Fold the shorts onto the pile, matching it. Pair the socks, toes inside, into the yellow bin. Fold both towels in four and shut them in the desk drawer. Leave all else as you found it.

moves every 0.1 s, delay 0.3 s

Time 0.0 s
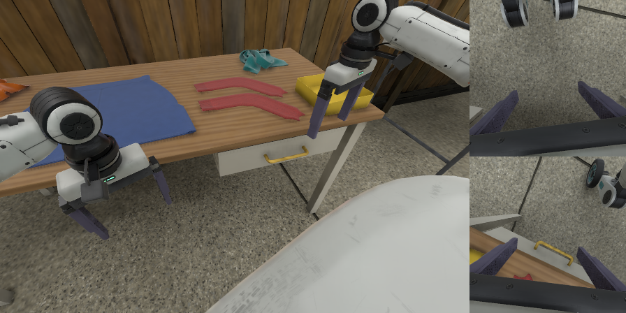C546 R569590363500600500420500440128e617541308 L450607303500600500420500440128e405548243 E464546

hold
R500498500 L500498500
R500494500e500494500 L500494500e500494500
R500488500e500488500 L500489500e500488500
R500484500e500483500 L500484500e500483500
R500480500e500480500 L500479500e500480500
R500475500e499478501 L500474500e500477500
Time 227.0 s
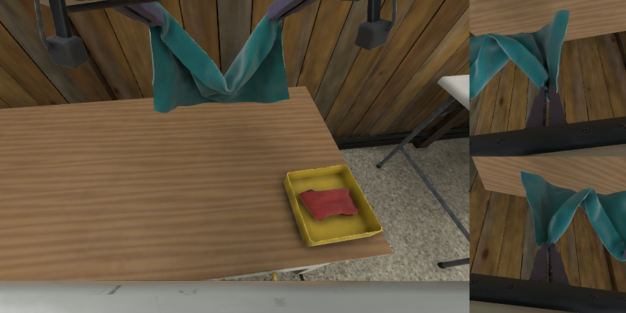C555 R523541359469558576405488471005e608536289 L468541352509558581401512503006e391516278 E500555

R499498498 L499498497 B447499527
B449499527
B457499523
R501501501 B470499516
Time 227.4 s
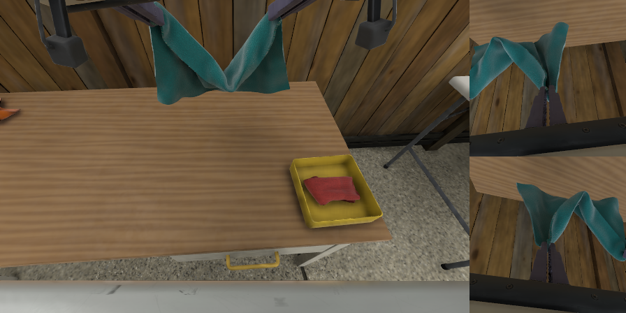C555 R523541359469558576405488471005e609536292 L468540353510557581401512503006e392516282 E500555

L502501502 B486499508
hold
R501502503
hold
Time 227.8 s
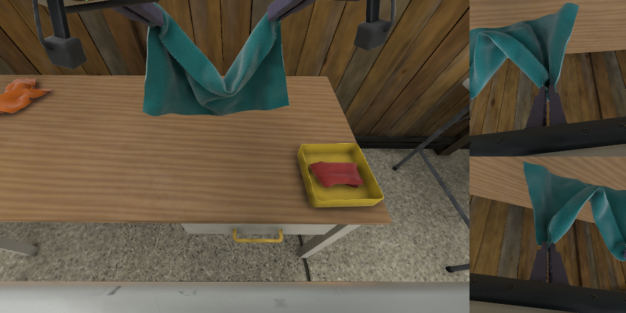C555 R523540359469557576405488471005e608536291 L468540352510557582401512504006e391517279 E500554

hold
hold
hold
hold
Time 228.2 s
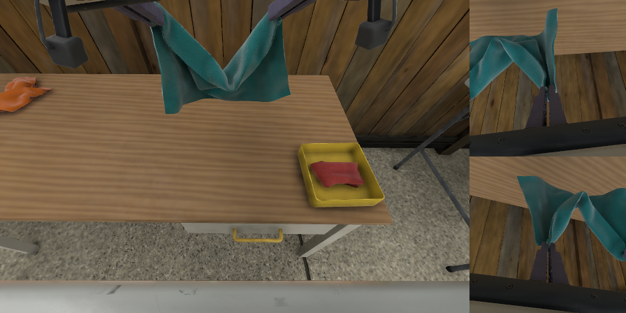C555 R523541359469558576405488471005e608536290 L468540352510557581401512503006e391516277 E500555

hold
R502504496498500500500 L497504497498500500500
R503509492496501500500 L493509494496501500500
R505513487494502499500 L488513490494502499500
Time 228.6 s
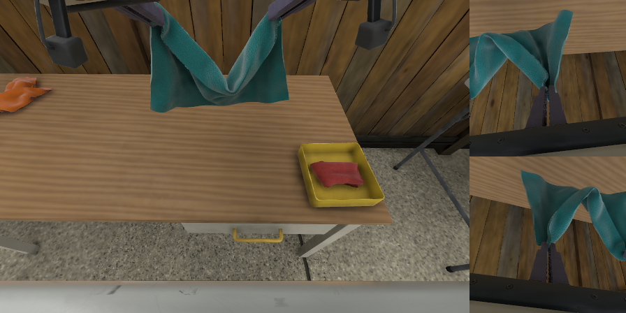C555 R523541359469558576405488471005e608536290 L468540352510557581401512503006e391516278 E500555

R506516483491502499500 L485516487492502499500
R507518482490502499500 L484518486490502500500
R507519482491502499500 L485519486490502500500
R507518482491503499500 L485518486491502499500
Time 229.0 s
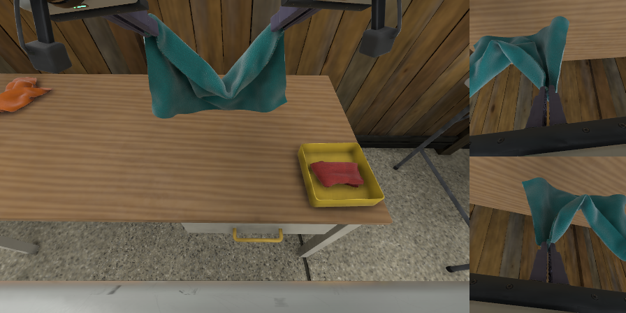C555 R525545355471563572405487474005e609536289 L464545349512563577401513505006e388518275 E500555

R507518481490503499500 L484518486491502499500
R507518481490502499500 L484518486491502499500
R507518482491502500500 L484518486490502500500
R507517482491503500500 L485518485490502500500
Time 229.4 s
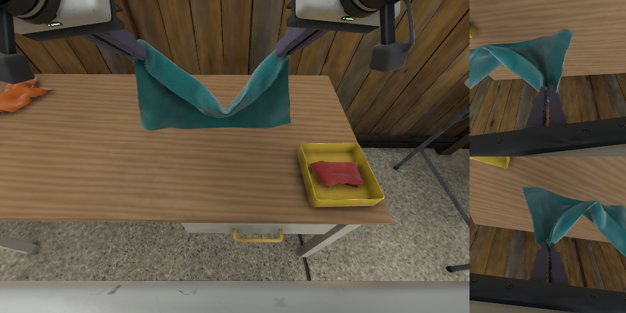C555 R528553347475573564403484479005e610538288 L458553343515573567401514506006e382522269 E500555

R507517481490503499500 L485518485491502499500
R507517482490502499500 L484518486491502499500
R507517482491502499500 L484517486491502500500
R506514485493502499500 L487513489492502500500
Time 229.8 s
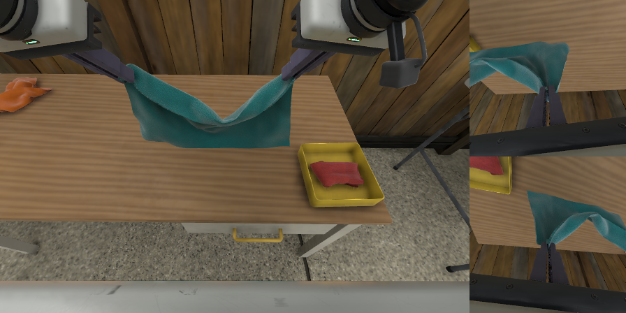C555 R531561338477581553403482485005e612539287 L451561336517582555402516507006e377525262 E500555

R504509490495502499500 L491509492494501500500
R502505495497501500500 L496505496
L499502499
hold
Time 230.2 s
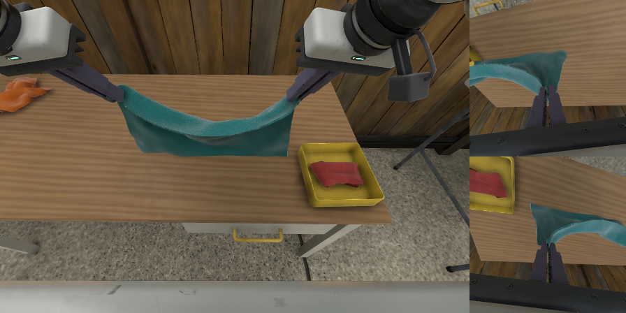C555 R534568331480587544402482490005e613541286 L444568331520588544402518508006e374528257 E500555

hold
hold
hold
hold
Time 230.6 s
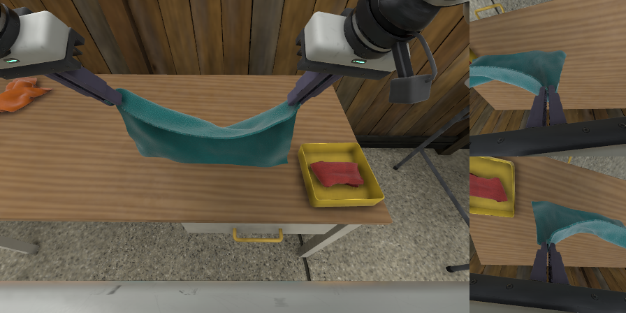C555 R534569330480588542402482491005e613541285 L444569330519588543402518508006e374528256 E500555

L500500501
hold
hold
hold
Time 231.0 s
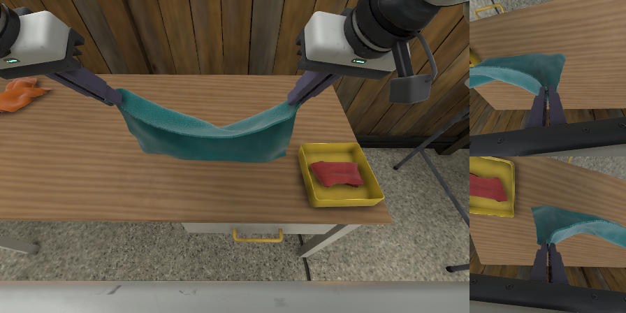C555 R534569330480588543402482491005e613541285 L444569330519588543402518508006e374528256 E500555

hold
hold
hold
hold
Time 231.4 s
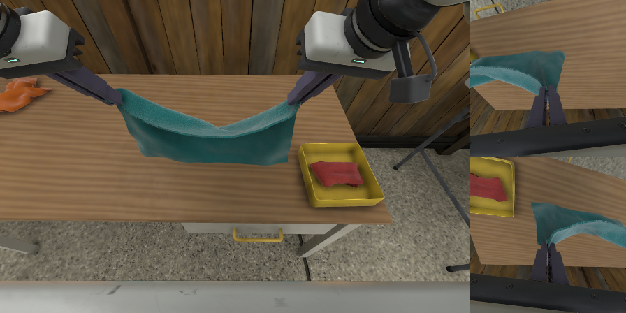C555 R534569330480588543402482491005e613541285 L444569330519588543402518508006e374528256 E500555

hold
hold
hold
hold
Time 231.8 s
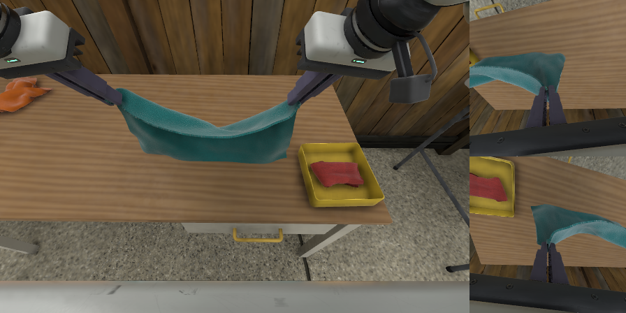C555 R534569330480588543402482491005e613541285 L444569330519588543402518508006e374528256 E500555

hold
hold
hold
hold
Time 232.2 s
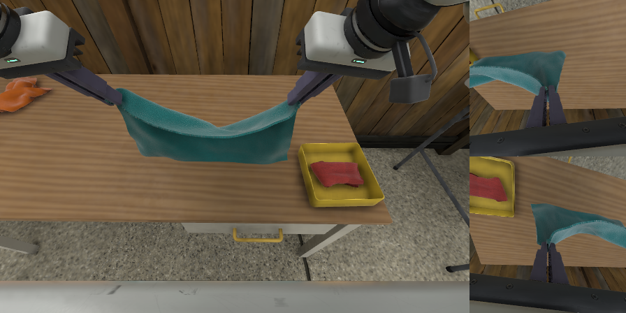C555 R534569330480588543402482491005e613541285 L444569330519588543402518508006e374528256 E500555

hold
hold
hold
hold
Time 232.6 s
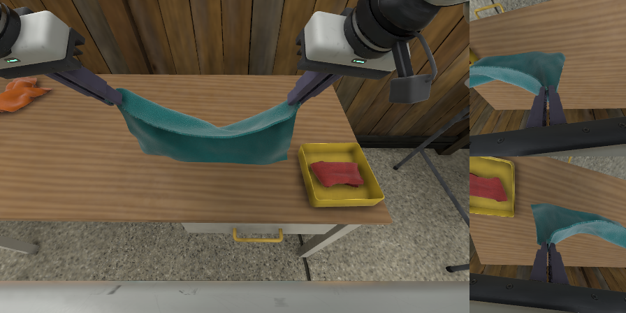C555 R534569330480588543402482491005e613541285 L444569330519588543402518508006e374528256 E500555

hold
hold
hold
hold
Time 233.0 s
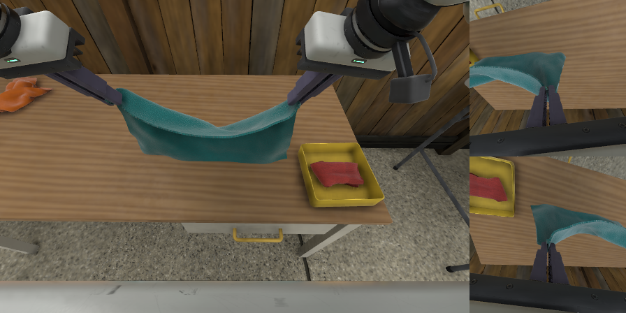C555 R534569330480588543402482491005e613541285 L444569330519588543402518508006e374528256 E500555

hold
hold
R500500498499501500500 L498500498499501500500
R501501496 L497501496
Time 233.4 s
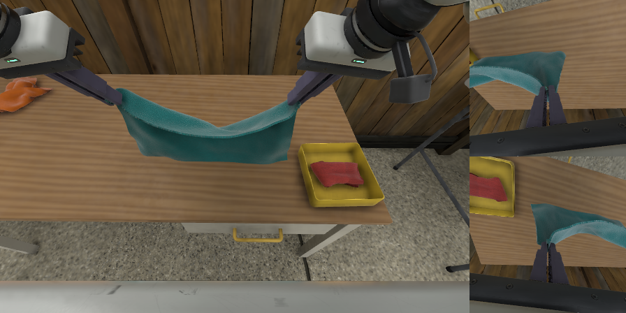C555 R534569330480588543402482491005e613541285 L444569330519588543402518508006e374528256 E500555

R501502494498500500500 L495502494498500500500
R502502492497500500500 L493502492497500500500
R502502492496500500500 L492502491496500500500
R501503492496500500500 L493503491496500500500
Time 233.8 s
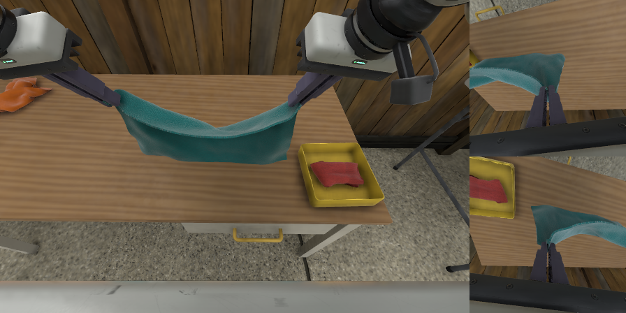C555 R534569329480589542402482491005e613541285 L443569329520589542402518509006e373528256 E500555

R502503492496501499500e503498499 L493503491496500500500
R502503491497501499500e502497499 L493503491497500500500
R501502493498500500500 L494502494498500500500
R501501495498500500500 L496501496498500500500
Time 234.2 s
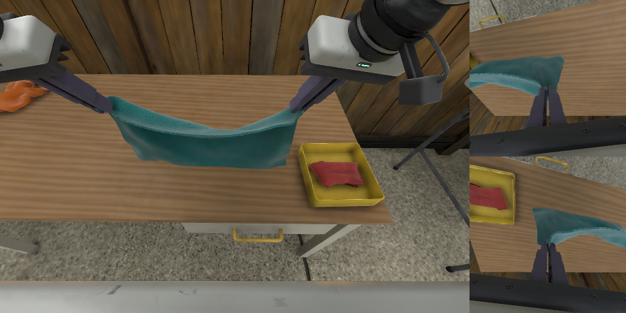C555 R535570326480591537402481492005e614542285 L440570325520591537402518508006e372529253 E500555

L498500498
R500500500 L499500499
hold
hold
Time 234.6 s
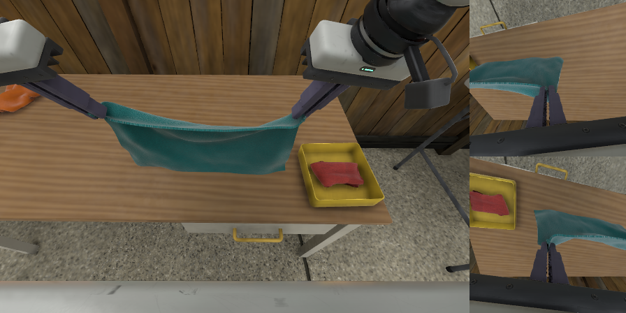C555 R535571323481592534402482493005e615541284 L437571323520592534402519507006e371529251 E500555

hold
hold
hold
hold
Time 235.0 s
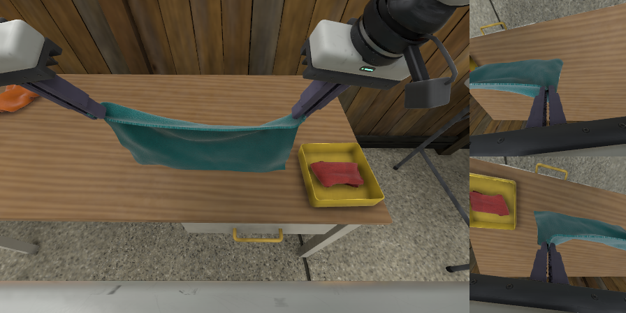C555 R535571323481592534402482493005e615541284 L437571323520592534402518507006e371530251 E500555

hold
hold
hold
hold
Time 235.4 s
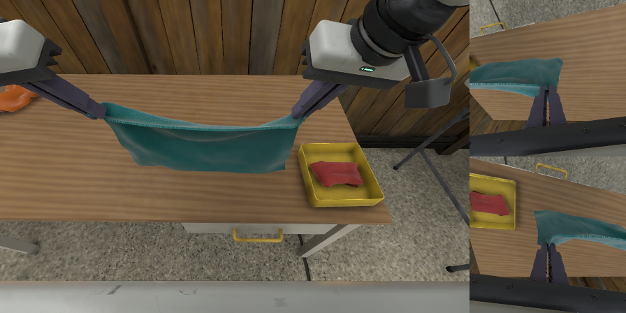C555 R535571323481592534402482493005e615541284 L437571323520592534402518507006e371529251 E500555

hold
hold
hold
hold
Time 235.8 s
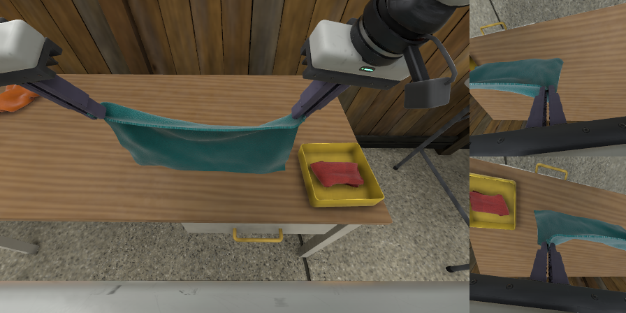C555 R535571323481592534402482493005e614541284 L437571323520592534402518507006e371529251 E500555

R500502495499500500500 L500502495499500500500
R500504489498500500500 L499504489498500500500
R500506483497500500500 L498506483497500500500
R499509479496500500500 L498509479496500500500
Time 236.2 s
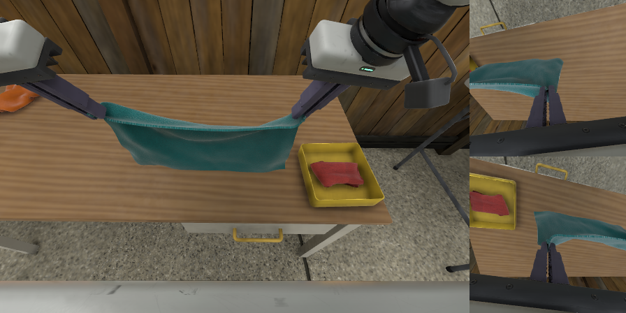C555 R535571323481592534402482493005e614541284 L437571322520592533402518507006e371529251 E500555

R499511478495500500500 L498511478495500499500
R500512478494500500500 L499512479495500499500
R500514479494500500500 L499514480495500500500
R500516481494500500500 L498516481494500500500
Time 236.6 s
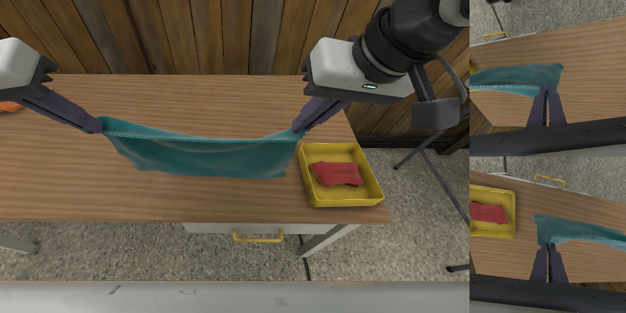C555 R535574315480594529402481494005e615542284 L437574315520594529402519506006e370531247 E500555

R499518483494500500500 L498517483493500500500
R499519485494500500500 L498519485493500500500
R500521489493500500500 L499522489493500500500
R500523494493500500500 L500522494494500500500
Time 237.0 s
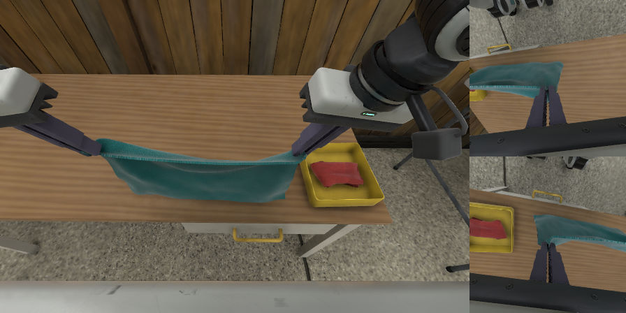C555 R535581306480596521402481496005e617545282 L436581306520596521402520504006e369532242 E500555

R500523499495500500500 L500523499496500500500
R500522503 L500523503498500500500e502501504
R501521507499500500500 L499521507499499500500e503501507
R501520511 L499519511499499500500e503502510
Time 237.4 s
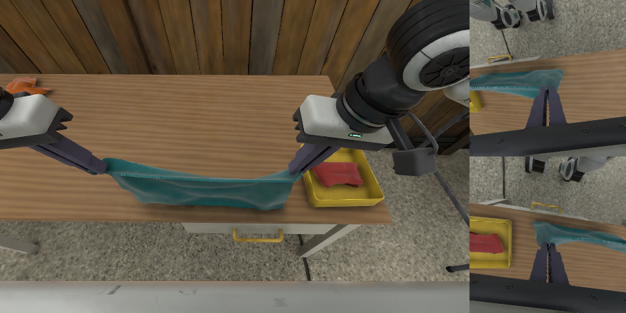C555 R535591302480597511402480497005e617550280 L436591302520597512402520502006e368534241 E500555

R500517515 L500517515e505502513
R499513519 L500514519
R500511520 L500510521
R501509521 L500509521
